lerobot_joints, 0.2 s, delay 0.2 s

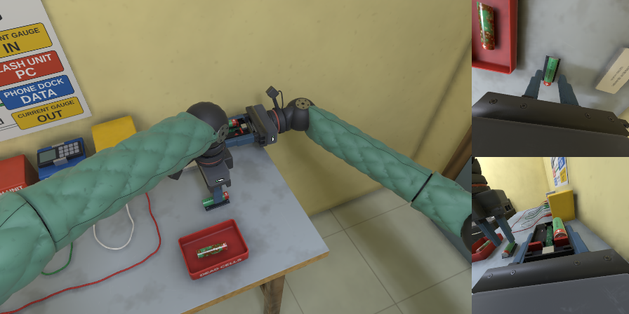R joints 68 -14 -62 44 138 -60 96, 832 487 66, -35 94 0, 94 35 -1, 58. L joints -37 113 30 112 103 -74 -32, 668 505 45, 0 0 -100, 91 42 0, 33. Torso joints 455. Camera 173 411 728, 66 5 -75, 4 -100 -4
{"right_j1.pos": 68.2, "right_j2.pos": -14.0, "right_j3.pos": -61.7, "right_j4.pos": 44.0, "right_j5.pos": 137.9, "right_j6.pos": -60.0, "right_j7.pos": 96.4, "right_grip.pos": 52, "left_j1.pos": -37.1, "left_j2.pos": 113.3, "left_j3.pos": 29.5, "left_j4.pos": 112.1, "left_j5.pos": 103.3, "left_j6.pos": -74.2, "left_j7.pos": -32.1, "left_grip.pos": 30, "t1.pos": 455.0}

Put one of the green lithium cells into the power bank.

{"right_j1.pos": 68.2, "right_j2.pos": -14.0, "right_j3.pos": -61.7, "right_j4.pos": 44.1, "right_j5.pos": 137.9, "right_j6.pos": -59.9, "right_j7.pos": 96.4, "right_grip.pos": 43, "left_j1.pos": -38.4, "left_j2.pos": 113.3, "left_j3.pos": 29.0, "left_j4.pos": 112.2, "left_j5.pos": 102.4, "left_j6.pos": -72.6, "left_j7.pos": -31.8, "left_grip.pos": 28, "t1.pos": 455.1}
